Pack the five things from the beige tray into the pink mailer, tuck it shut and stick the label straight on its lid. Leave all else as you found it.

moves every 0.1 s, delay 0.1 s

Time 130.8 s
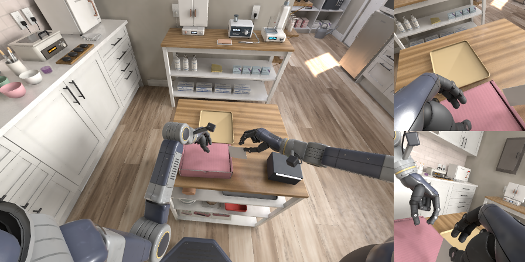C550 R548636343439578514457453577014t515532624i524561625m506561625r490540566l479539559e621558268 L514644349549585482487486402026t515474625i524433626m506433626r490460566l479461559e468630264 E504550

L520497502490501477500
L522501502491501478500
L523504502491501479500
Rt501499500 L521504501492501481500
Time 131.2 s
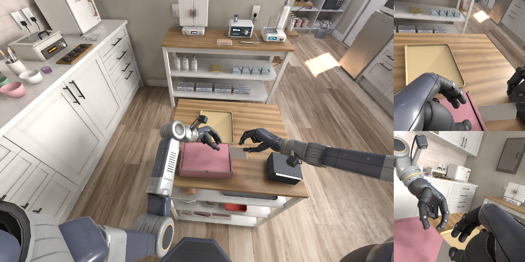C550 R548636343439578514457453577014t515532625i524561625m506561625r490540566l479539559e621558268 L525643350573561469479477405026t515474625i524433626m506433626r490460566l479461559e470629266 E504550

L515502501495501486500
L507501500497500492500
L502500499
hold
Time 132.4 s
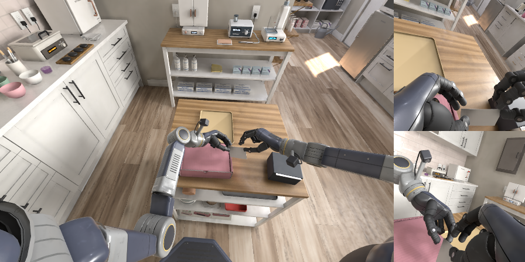C550 R548636343439578514457453577014t515532624i524561625m506561625r490540566l479539559e621558268 L534647348580549466476475406014t516466623i523438624m506437624r490460565l478461559e471629265 E504550

L503502497t499505502i501497501m500499501r500500501
Lt500503501i500499501m500499501
hold
Lt500496500i500504500m500504500
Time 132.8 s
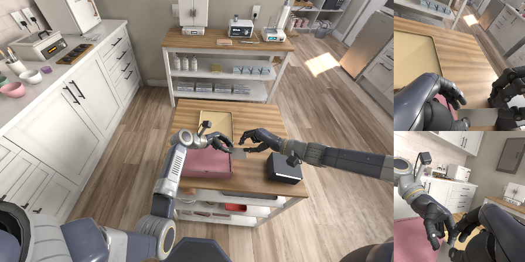C550 R548636343439578514456453577015t515531625i524561625m506561625r490540566l479539559e621558268 L536648347580549466476475406020t515470624i523436626m506436626r490460566l479461559e471629264 E504550

Lt500495500i500507500m500506500
Rt500501500 Lt500495500i500507500m500506500
Lt500495500i500507500m500506500
Lt500496500i500507499m500506499
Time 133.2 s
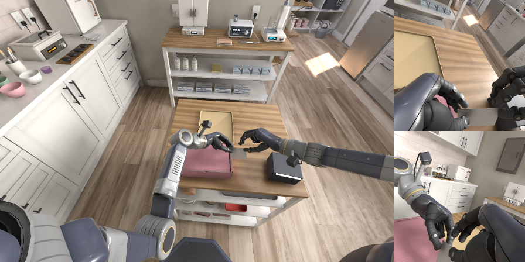C550 R548636343439578514457453577015t515532625i524561625m506561625r490540566l479539559e621558268 L536648347580549466476475406008t515465624i524443626m506442626r490460566l479461559e471629264 E504550

Lt500496500i500506499m500506499
Lt500495500m500504500
Lt500495500
Lt500496498m500502499
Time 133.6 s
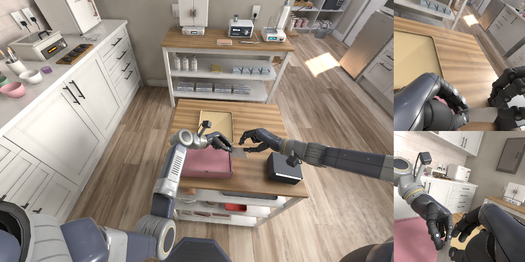C550 R548636343439578514457453577014t515532625i524561625m506561625r490540566l479539559e621558268 L536648347580549466476475406000t515462625i524448626m506448626r490460566l479461559e471629264 E504550

Rt501500499 Lt501488495i498506497m499506496r500500498l500500498
Lt502481492i497510496m499509495r500500497
Lt502479491i497510496m499509495r500500497l500500497
R499498498t500499500 Lr500500497
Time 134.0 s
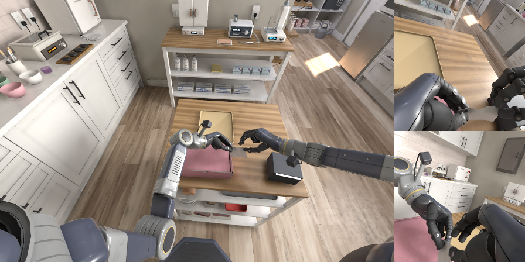C550 R548636343439578514457453577014t516532624i524561625m506561625r490540566l479539559e621558268 L536647347580549466476475406000t515460624i523449625m506449625r490460563l479461557e471629264 E504550

R500497497 Li498510496m499509495r500500497l501499498
R501496496 Lr500500497l501499498
R501495495 L499500499r500500497l500499498
R501495495 Ll500500498
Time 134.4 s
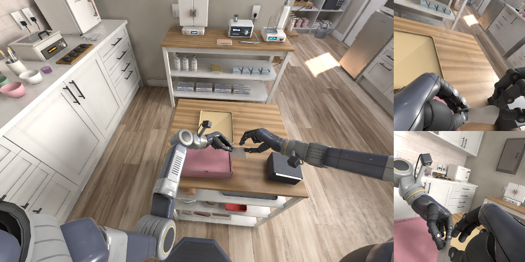C550 R549634341439578514456453576015t516532624i524561625m506561625r490540566l479539559e622557267 L536648347580549467476475406000t515460624i524450625m506449625r490460560l479460554e471629264 E504550

R501496496 Lr500499497l500500498
R500496496
R500496496
R500496496 Lr499499499l500499499
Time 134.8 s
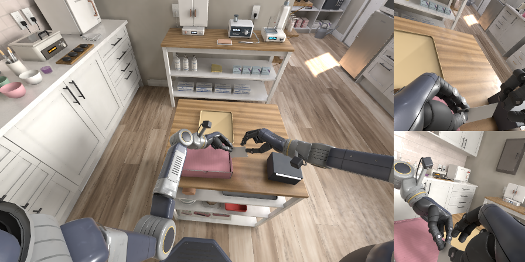C550 R549633340439578514457453577015t516531624i524561625m506561625r490540566l479539559e622556266 L536648347580549466476475406000t515460624i524450625m506449625r491459557l479460552e471629264 E504550

R500497496
hold
Lt502481492r500498499l500499499
R499499499
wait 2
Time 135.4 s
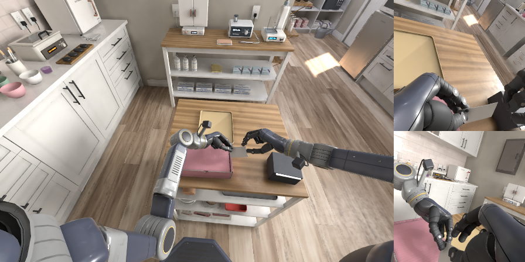C550 R550632339439578514456453577015t516531624i524561625m506561625r490540566l479539559e622555265 L536648347580549466476475406000t515460624i524450625m506449625r490457556l478458551e471629264 E504550

hold
hold
R499499498
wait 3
R499498499499501498500t499495500i500505500m500505500 L496497499503498500500t502482493
